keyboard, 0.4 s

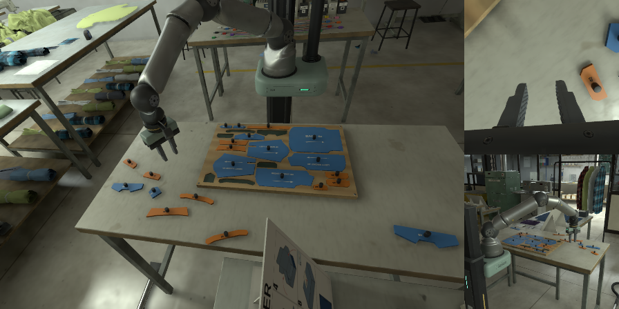R -287 549 576, 0 100 0, -71 0 -70, 33. Base. Camera 616, -9 71 70, 99 12 0

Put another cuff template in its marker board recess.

B 0 -91 0.1
